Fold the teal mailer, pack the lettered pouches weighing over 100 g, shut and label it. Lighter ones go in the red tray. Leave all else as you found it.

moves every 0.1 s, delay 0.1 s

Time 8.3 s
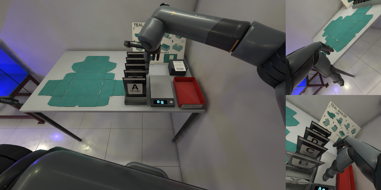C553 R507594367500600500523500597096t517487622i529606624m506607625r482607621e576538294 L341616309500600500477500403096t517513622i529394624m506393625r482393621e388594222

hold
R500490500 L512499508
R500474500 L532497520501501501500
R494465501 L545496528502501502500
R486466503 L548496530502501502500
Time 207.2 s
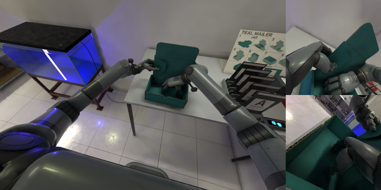C553 R544646364500600505404499529066t517506624i527588625m506588624r484588621e590595273 L522612384595517473472500404005t517460621i525439624m506438623r486439621e421601300

L499502503500503501500t500501500r500499500
Ri501508499 L499502503500503500500t500502500i500498500m500498500r500497500
L498502502500504500500t500512501i501491500m500492500r499490500
Rt499498500 L497502502500504501500t500510502i501494501m500496501r500496500
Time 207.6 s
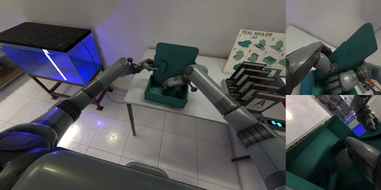C553 R544646364500600505404499529065t517506624i527588625m506588624r484588621e590594273 L521612384593517469468500405009t516462621i525437624m506437623r486437621e422601301

L496501502500504502500t501516502i501491501m500493501r499493500
Ri501506499 L495502502500504502500t501513501i500497500m500497500r500498500
L494502503500504501500t501517500i501493500m500492500r499493500
Ri501505500 L494501503500504501500t501509500i500499500m500498500r500498500
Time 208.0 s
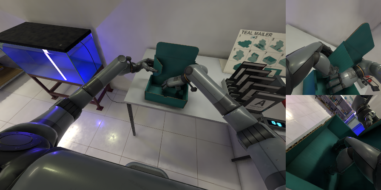C553 R544646364501600505404499529066t517506624i527589624m506588624r484588621e590594273 L520612384591519464463500407031t517476623i526428625m506430624r485429621e422600302

L493501504501503502500t500511499i500495500m500494500r499494500
Ri500502501 L492501505501502503500m500496500
L489502507501501503500t500504500i501494500m500493500r499493499
Ri500501500 L486502508501500503500t500499501i501494500m500494500r499494500
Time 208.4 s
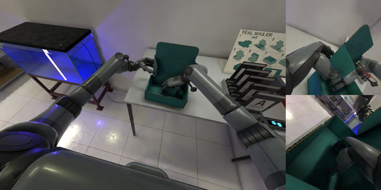C553 R544646364501600505404499529068t517505624i528591624m506587624r484588621e590594273 L516612384589522459458500409053t517492623i526423625m506423624r485423621e422598303

Ri500501500 L484502510501500503500i501495500m500495500r500495500
Ri500500501 L484501511501500503500r500497500
Rt499501500i500499500 L490501508
Ri500499500 L497502504500500501500i500499500
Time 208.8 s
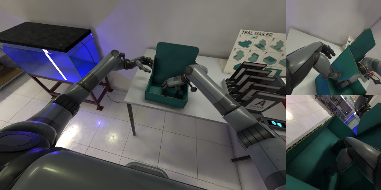C553 R544646364501600505404499529068t517504624i528590625m506588624r484588621e590595273 L510612388588527460458500409058t517491624i527417625m506417624r484417621e421596304

Ri500499500
Ri500498500
hold
Rt499502501i500497501
Rt499503501 L501501502
Ri500496501
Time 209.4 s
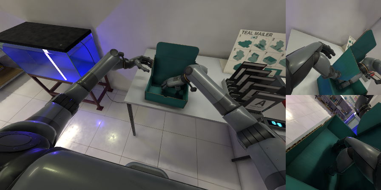C553 R544646364501600505404499529069t517504624i528590624m506588624r484588621e590595273 L509612388587527460458500409058t517491624i527416625m506416624r484416621e421596304

hold
Rt500504500
Ri500496500
Ri500495500
R502501499t500505500 L489501503501500504500
R502480499 L468500505504500509500e478487499
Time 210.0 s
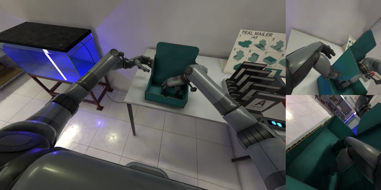C553 R544646364501600505404499529068t516504624i527590625m506588624r484588621e590595273 L508612388587528460458500409058t517491624i527416625m506416624r484416621e421596304

R500458497500502499500t500502499i500495500 L452498503507500512500t500498500i500501500r500501500
R496445489500506499500t500498500i500501500 L448495494508499512500
R495447480500509499500t500503500i500495500m500495500r500495500 L449495486509498512500
R496451475500510499500t500505500 L451495480509498510500t500494500i500504500m500502500r500501500
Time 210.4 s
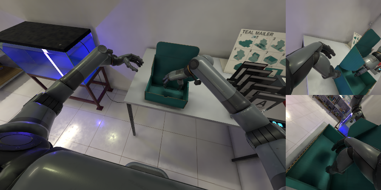C553 R543631361502600505406500533062t517508623i527585625m506588624r484588621e595591270 L491612387582544464459501409057t517490624i527417625m506416624r484417621e408590300

R496459475500512500500t500504500m500495500 L453495476508498509500t499499500i500501500m500500501r500502500
R497466478502515500500t500504500i500498500m500495500r500495500 L455495472508498509500t500494500i500504500m500502500
R497472481504517499500t500504500i500497500m500495500r500495500 L458493469508498509500t499500500i500501500m500502500r500502500e462475461
R498476482504518499500t500499500i500499500m500500501r500495500 L462492466509498510500t500498500i500502500m500501500e465470459
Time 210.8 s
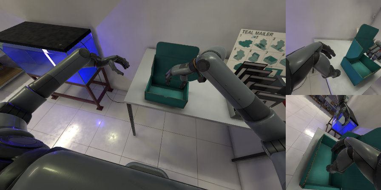C553 R542611350504600507415500553051t517513624i527580625m506581624r484582621e602590264 L468610376574562475462508408050t517486624i527420625m506418624r484418621e391584286

R499480483504519499500t501509499i500494499m500498500r500496500 L470491467509497512500t500493499i500504500m500502500r500502500
R499482486505519499500t500501500i500498500m500498500r500498500 L482491471509497513500t500499500i500501500m500501500
R499483488506519499500m500498500r500497500 L490490476509497513500t500493500i500504500m500503500r500503500
R499484490505519499500t500506500i500496500m500496500 L494490479509497514500t500502500i500501500m500502500
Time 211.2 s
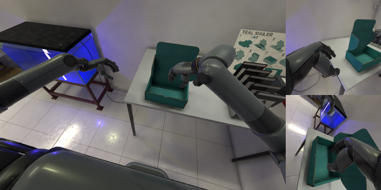C553 R541602344508599513433496574043t517517623i526576624m506578625r485577621e606591258 L457606364562577488464515408045t517482623i526423625m506419624r484420621e377569270

R498484492505518499500t500502500i500498500m500498500r500497500 L496490481510497515500t500499500i500502500m500505500r500504500
R497483495504518498500t500505500i500497500m500498500 L500490483510498515500t500497500i500502500m500501500
R495483496504519497500t501512498i499493499m500495499r500497500 L502492487507499512500t501491499i500505500m500501500
R494484498504519496500t499500500i500499500m500499500 L501496495t500499500i500501500e499497495
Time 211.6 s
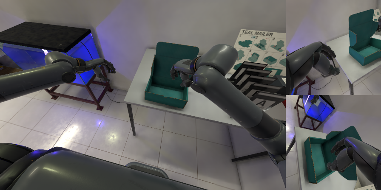C553 R540594341514598516457491590037t517521624i526573625m506576625r485574621e605591259 L456602356544590502464520409039t517479624i526425625m506423624r485424621e373551262

R492485500504519496500t500507498i500495499m500496499r500497500 L499499500t500504500i500499500m500502500e500497499
R491485501504518496500t499497501i500501501m500498501 L499501501500500500500
R493489500503514497500t500503500i500498500m500499500
R497494499501507498500t501511498i500494499m500497499
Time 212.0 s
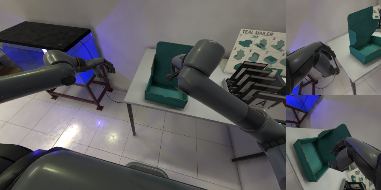C553 R537587340523596517482487597028t517526623i526569625m506572625r485571621e600589268 L456602355542591504464520409039t517481623i526425625m506424624r485425621e374549260

Rt500498500i500501500m500499500
Rt500495501
hold
hold
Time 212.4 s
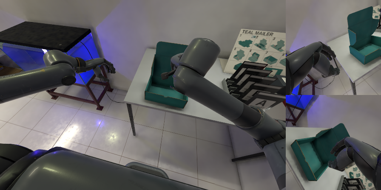C553 R537587340525595516486487598026t517527623i525569624m506570625r485571621e598588271 L456602355542591504464521409040t517481623i526425625m506425624r485425621e373549260

hold
L499498498
hold
R500500500 L499499499
hold
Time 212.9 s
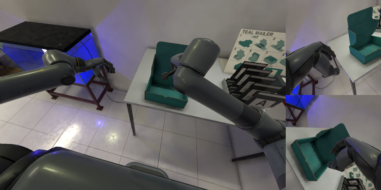C553 R537587340525595516485487598030t517524624i526570625m506571625r485571621e598588271 L455601355542591504464521409040t517481623i526425625m506425624r485425621e373550259

hold
hold
R500498500 L500498499
R500492500e500492499 L500492499e500492500
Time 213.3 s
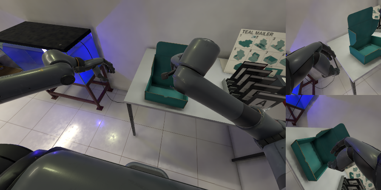C553 R537587340525595516485487598030t517524624i526570625m506571625r485571621e598588271 L455601355542591504464521409040t517481623i526425625m506425624r485425621e373550259

R500484500e500484498 L500485500e500483500
R500478499e500478499 L500478500e500477501
R500474499e500476501 L500473499e500478499
R500471500e500475503 L500471499e500478499
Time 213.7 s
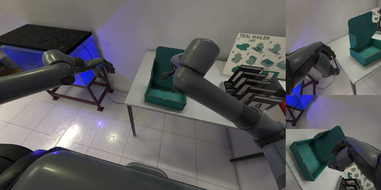C553 R537587340525595516485487598030t517524624i526570625m506571625r485571621e598589271 L455601355542591504464521409040t517481623i526425625m506425624r485425621e373552259

R500476500e500478501 L500476500e500478500
R500480500e500480499 L500480500e500478501
R500479500e500479499 L500478500e500478500
R500479500e501478499 L500479500e500477500
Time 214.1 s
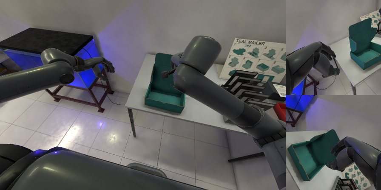C553 R537586340525595516485487598030t517524624i526570625m506571625r485571621e597589271 L455600355542591504464520409040t517481623i526425625m506425624r485425621e373552259

R500484500e502480497 L500484500e500477502
R501492500e502489497 L500492500e500486501
hold
hold
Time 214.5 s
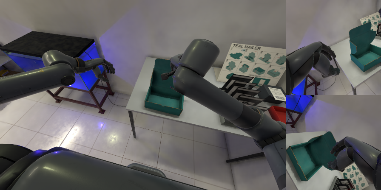C553 R537587340525595517485487598030t517524624i526570625m506571625r485571621e598588271 L455601355542591504464521409040t517481623i526425625m506425624r485425621e373550259

hold
hold
hold
B499500496
B496500488
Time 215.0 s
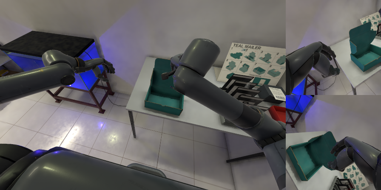C553 R537587340525595516485487598030t517524624i526570625m506571625r485571621e598588270 L455601355542591504464521409040t517481623i526425625m506425624r485425621e373550259

B492500477
L502499499 B488500467
R501499497 B484501457
B481501448
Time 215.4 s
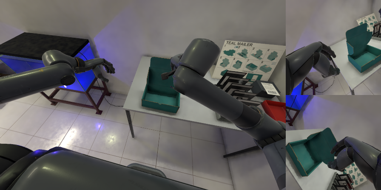C553 R537587340525595516485487598030t517524624i526570625m506571625r485571621e599588268 L455602355542591504464520409040t517481623i526425625m506425624r485425621e374550259

B479501441
B476501435
R501500500 L500500500 B474502429
B472502423
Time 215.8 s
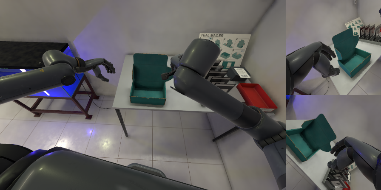C553 R537587340525595516485487598030t517524624i526570625m506571625r485571621e598588270 L455601355542591504464520409040t517481623i526425625m506425624r485425621e373550259

L501499499 B471502420
B470503419
B470503417
B470503418
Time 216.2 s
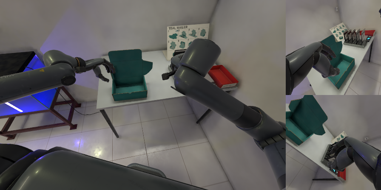C553 R537587340525595516485487598030t517524624i526570625m506571625r485571621e599588265 L456601355542591504464520409040t517481623i526425625m506425624r485425621e374550262

L500500500 B470503422
B471502424
B473502429
B475502433
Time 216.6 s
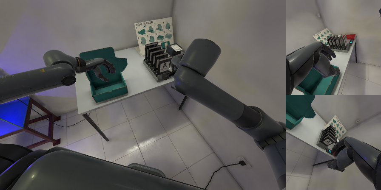C553 R537587340525595516485487598030t517524624i526570625m506571625r485571621e598588270 L456601355542591504464520409040t517481623i526425625m506425624r485425621e373550260

B477502439
L499500500 B480502447
R499500500 B483501456
B487501465
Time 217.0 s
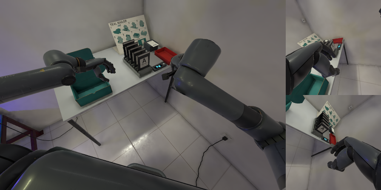C553 R537587340525595516485487598030t517524624i526570625m506571625r485571621e599588267 L456601355542591504464520409040t517481623i526425625m506425624r485425621e374550261

R498500501 L498501501 B490501474
B494501482
R499500502 L499500501 B498501491
R499500501 L499500500 B504501492
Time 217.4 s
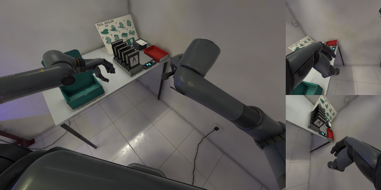C553 R537587340525595516485487598030t517524624i526570625m506571625r485571621e598588271 L455601355542591504464521409040t517481623i526425625m506425624r485425621e373550260

B512501482
R501501501 L501501502 B522500465
B530499449
R505502504 L505501504 B538498437
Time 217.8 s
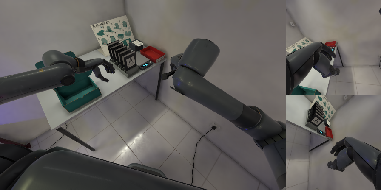C553 R537587340525595517485487598030t517524624i526570625m506571625r485571621e599588272 L456601355542590504464521409040t517481623i526425625m506425624r485425621e374551260

B544497429
L502500501 B548497423
B551496420
B552496420
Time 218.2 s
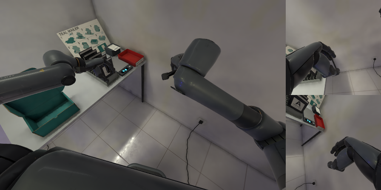C553 R537587340525595516485487598030t517524624i526570625m506571625r485571621e598588270 L456601355542591504464521409040t517481623i526425625m506425624r485425621e374550259

L502500500 B550496422
B547496428
B542496435
B536497447
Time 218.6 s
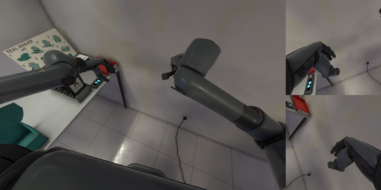C553 R537587340525595516485487598030t517524624i526570625m506571625r485571621e598588269 L456602355542591503464520409040t517481623i526425625m506425624r485425621e373550259

L498498497 B528498461
B519498475
B509499488
R497498497 L497499497 B503499501
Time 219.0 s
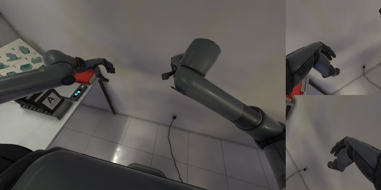C553 R537587340525596516485487598030t517524624i526570625m506571625r485571621e597588269 L455602355542591503464520409040t517481623i526425625m506425624r485425621e373550258

R497498497 B502499510
B504499516
B507499523
L500501502 B510499530
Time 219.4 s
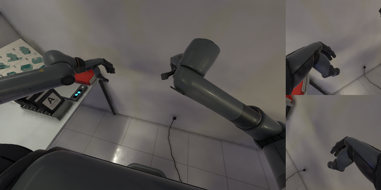C553 R537587340525595517485487598030t517524624i526570625m506571625r485571621e598588271 L455601355542591504464521409040t517481623i526425625m506425624r485425621e373550260

R500501502 B512499538
B513499545
B515500552
B517500558
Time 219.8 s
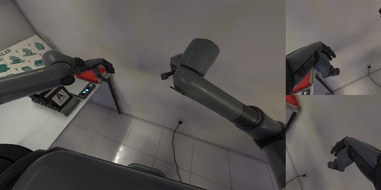C553 R537587340525595516485487598030t517524624i526570625m506571625r485571621e597588273 L455601355542591504464520409040t517481623i526425625m506425624r485425621e372551257

R499500501 L499500500 B519500564
B521500569
B522501575
R499500500 B523501581
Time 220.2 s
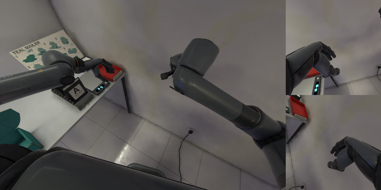C553 R537587340525595516485487598030t517524624i526570625m506571625r485571621e596588274 L455601355542591504464521409040t517481623i526425625m506425624r485425621e372551257

B525501585
B526502587
B526502591
B527502593
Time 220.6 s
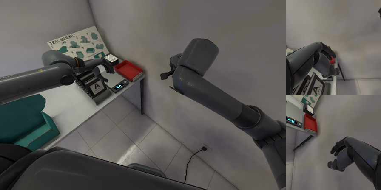C553 R537587340525595516485487598030t517524624i526570625m506571625r485571621e596588276 L455601355542591504464521409040t517481623i526425625m506425624r485425621e372551256

B527502592
B527503594
B527503593
B528503590
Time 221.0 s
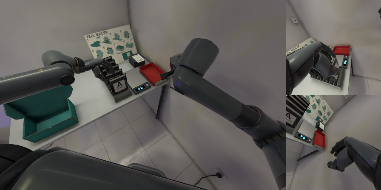C553 R536587340525595516485487598030t517524624i526570625m506571625r485571621e597588271 L455601355542591504464520409040t517481623i526425625m506425624r485425621e373551258

L499500500 B527503587
B526503586
B525503582
B524503576
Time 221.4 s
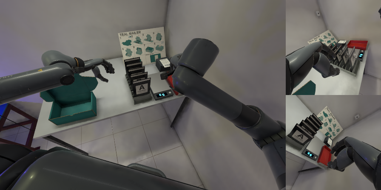C553 R536587340525595516485487598030t517524624i526570625m506571625r485571621e596588275 L455601355542591504464520409040t517481623i526425625m506425624r485425621e372551256

B523502572
B521502567
B520502562
L501499499 B518502556
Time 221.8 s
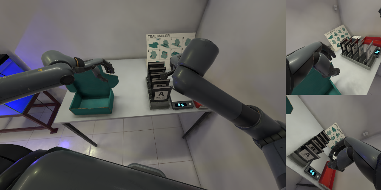C553 R537587340525595516485487598030t517524624i526570625m506571625r485571621e597588271 L455601355542591504464520409040t517481623i526425625m506425624r485425621e373551258

B516502549
B514502543
R501499499 L501500499 B512502537
B510501530
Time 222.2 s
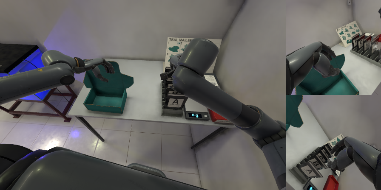C553 R537587340525595516485487598030t517524624i526570625m506571625r485571621e598588271 L455601355542591504464520409040t517481623i526425625m506425624r485425621e373551258

R501500499 L501499500 B508501523
R501500499 L501499500 B506501517
R502500499 B503501511
hold
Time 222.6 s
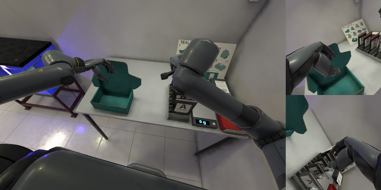C553 R537587340525595516485487598030t517524624i526570625m506571625r485571621e598588271 L455601355542591504464520409040t517481623i526425625m506425624r485425621e373551259

L501499499
hold
hold
hold
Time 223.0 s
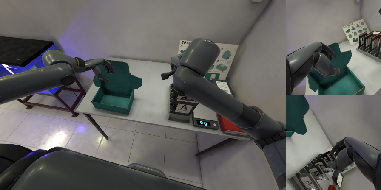C553 R537587340525595516485487598030t517524624i526570625m506571625r485571621e598588271 L455601355542591504464521409040t517481623i526425625m506425624r485425621e373551259

R516514491497506497500 L483507494499498499500 B500500500
R531529481494513495500 L466513487498496497500
R535537479493516495500 L458516482498495496500
R532540485494516495500 L459515482499496497500
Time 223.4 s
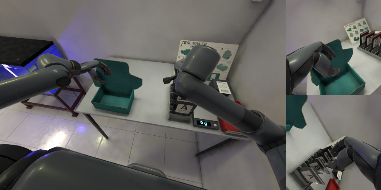C553 R542591337528595512491491599030t517524624i526570625m506571625r485571621e600590265 L450603353543590504466520408040t517481623i526425625m506425624r485425621e372556251

R529546491495515497500 L459516484498496497500
R525547496496513499500 L459517486497496497500
R515531498498508500500 L459517486497496497500
L459516485498495497500
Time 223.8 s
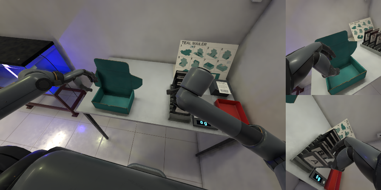C553 R556612331534594495516499599030t517524624i526570625m506571625r485571621e604595256 L431611346548588505474519405040t517481623i526425625m506425624r485425621e373566236

L459516484498495497500e508513476
L462514485498496497500e507509481
L477509491
L493503497
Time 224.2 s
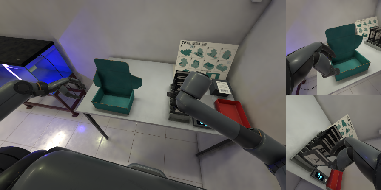C553 R558615331533594494518500598030t517524624i526570625m506571625r485571621e604596255 L415616340551586506481518404040t517481623i526425625m506425624r485425621e377572225

hold
L501500500
hold
hold
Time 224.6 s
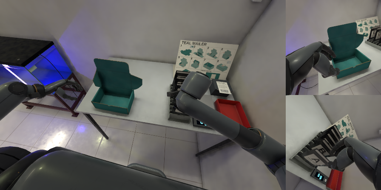C553 R557615331533594494518500598030t517524624i526570625m506571625r485571621e604596255 L411618339552585506482517403040t517481623i526425625m506425624r485425621e377572224

R500510500t500505500i500495500m500495500r501494500
R500520500e502502495
R501524499t500505500i500495500m500495500r501494500
R501521499t500504500i500495500m500495500r500496500
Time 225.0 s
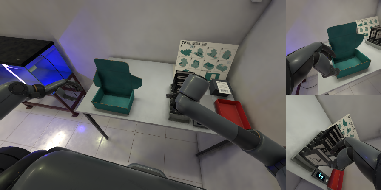C553 R557619331533594494518500598023t517527624i525567625m506567625r486566621e604597254 L411618339552585506482517403040t517481623i526425625m506425624r485425621e377572224

R500513500500500500500t500508498i500496499m500497499
Rt500501500i500498500m500498500
Rt500505498i500497499m500498499
Rt501512497i499493498m500496499r500495500
